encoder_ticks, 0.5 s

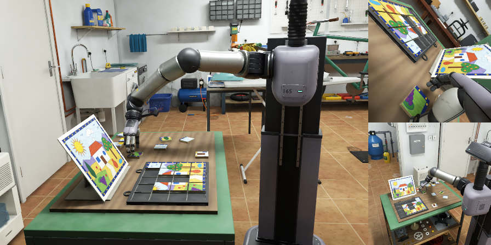R joints 106 41 -58 75 -81 74 52, 326 -579 844, 0 0 -100, 99 16 0, 63, tips 13 2 105, 20 77 105, 6 77 106, -8 34 55. Torso joints 770. Base. Camera 1337 -6 1266, -91 -32 -27, -33 94 -4
3249,2512,1387,2897,1121,2890,2636,63,13,2,105,20,77,105,6,77,106,-8,34,55,770,0,0,2048

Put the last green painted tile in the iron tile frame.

3216,2527,1421,2877,1130,2873,2621,63,13,2,105,20,78,105,6,78,106,-8,34,55,770,0,0,2048
